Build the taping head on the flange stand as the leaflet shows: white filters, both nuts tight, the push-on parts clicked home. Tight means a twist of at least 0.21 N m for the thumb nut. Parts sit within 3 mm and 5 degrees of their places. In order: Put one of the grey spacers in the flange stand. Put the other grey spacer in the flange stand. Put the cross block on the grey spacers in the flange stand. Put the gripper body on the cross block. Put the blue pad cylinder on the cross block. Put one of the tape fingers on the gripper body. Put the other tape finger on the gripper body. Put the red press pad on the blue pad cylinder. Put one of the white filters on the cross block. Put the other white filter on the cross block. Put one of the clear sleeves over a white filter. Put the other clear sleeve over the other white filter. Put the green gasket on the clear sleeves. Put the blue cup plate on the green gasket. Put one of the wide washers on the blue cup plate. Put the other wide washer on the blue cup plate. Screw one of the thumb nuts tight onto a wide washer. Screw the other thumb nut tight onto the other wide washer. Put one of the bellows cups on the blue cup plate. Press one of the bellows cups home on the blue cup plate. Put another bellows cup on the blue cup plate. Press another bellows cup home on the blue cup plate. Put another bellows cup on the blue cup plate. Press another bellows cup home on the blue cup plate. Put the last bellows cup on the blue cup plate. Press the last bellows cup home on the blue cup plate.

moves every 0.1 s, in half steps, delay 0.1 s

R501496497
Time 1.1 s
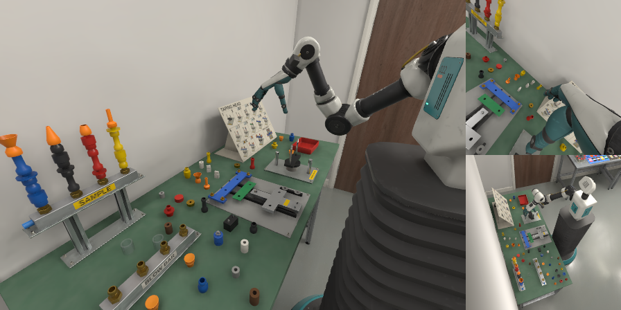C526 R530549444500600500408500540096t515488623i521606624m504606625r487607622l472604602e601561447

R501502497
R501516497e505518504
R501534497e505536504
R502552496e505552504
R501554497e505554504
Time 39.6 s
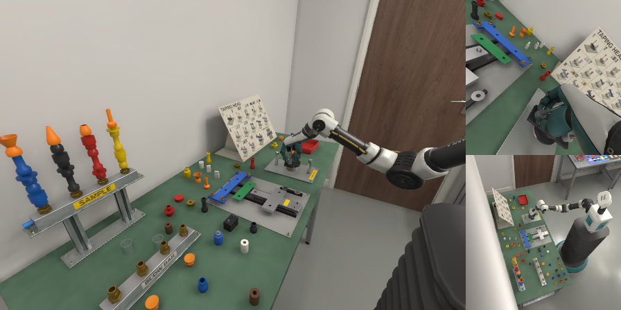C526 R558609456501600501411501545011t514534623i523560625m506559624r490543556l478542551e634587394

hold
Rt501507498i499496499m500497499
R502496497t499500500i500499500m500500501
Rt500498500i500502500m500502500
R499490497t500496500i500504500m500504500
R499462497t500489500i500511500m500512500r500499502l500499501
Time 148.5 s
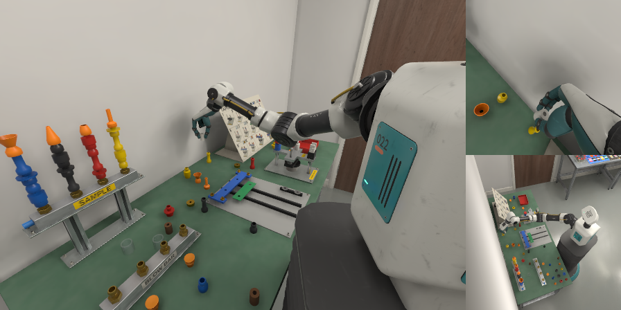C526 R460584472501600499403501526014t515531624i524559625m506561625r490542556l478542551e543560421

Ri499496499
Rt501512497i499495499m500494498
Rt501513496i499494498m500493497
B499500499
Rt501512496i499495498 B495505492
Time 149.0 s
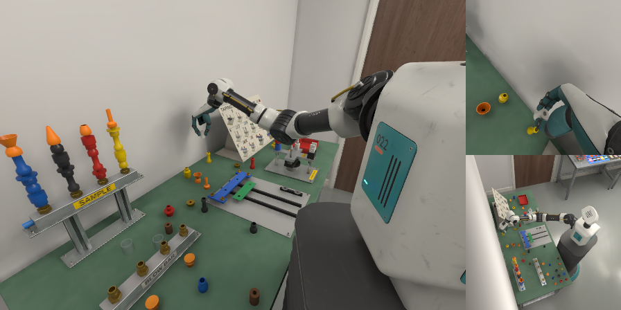C526 R460583473501600499403501525013t515532624i524559625m506561625r490543556l478542551e543559421

R505496496t501511497 B486513480
B476522465
Rt501513496 B467529452
B461535442
R505494493500500503500 B458540437
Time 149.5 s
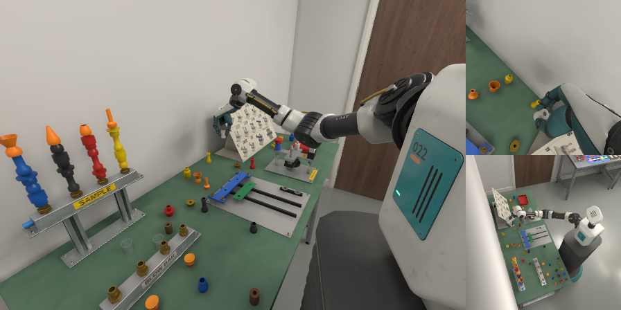C526 R496582471501600499407501538014t515532624i523559625m506561625r490543556l478542551e572559409

B457541434
B458540436
B462536443
B469529453
B477521464
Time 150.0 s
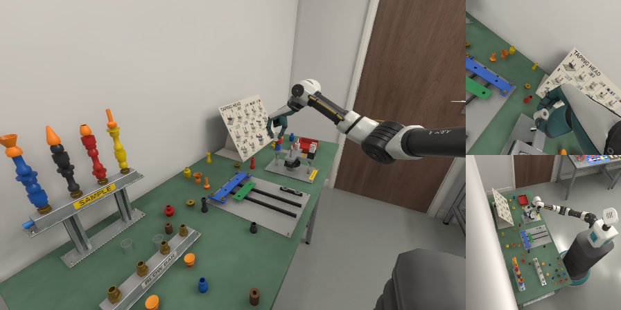C526 R549582457499600499418500557014t515532624i523559625m506561625r490543556l478542551e609559381

B487512480
hold
hold
hold
R503494495501500498500
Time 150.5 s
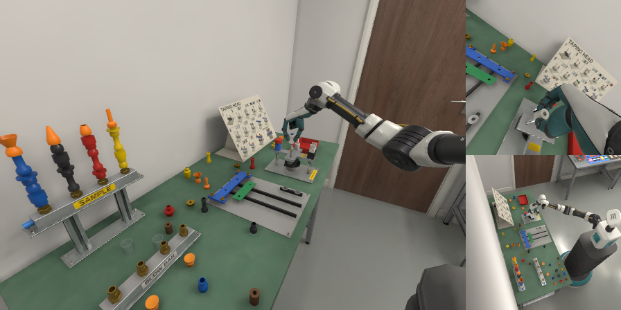C526 R557584456499600498420501560014t515532624i523559625m506561625r490543556l478542551e614559376

hold
hold
R500494496
hold
hold
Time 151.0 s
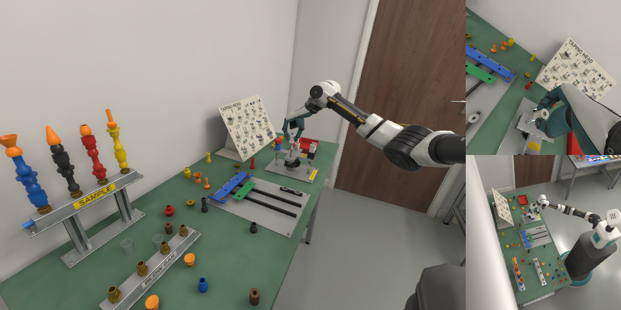C526 R557583455500600499420501560014t515532624i523559625m506561625r490543556l478542551e614559376

hold
hold
R505502496
R509508496
R508508498
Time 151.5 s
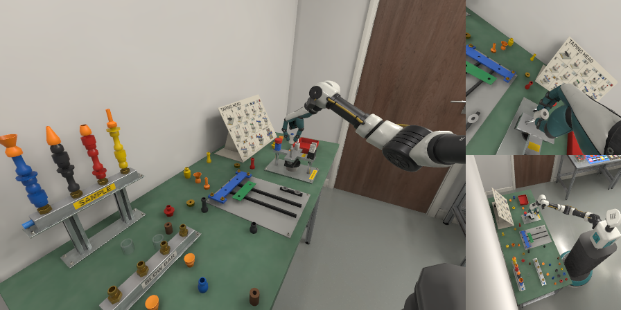C526 R558584456500600499420501560014t515532624i523559625m506561625r490543556l478542551e615560376

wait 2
R500496496
hold
R502498497
R502504497
R500508496
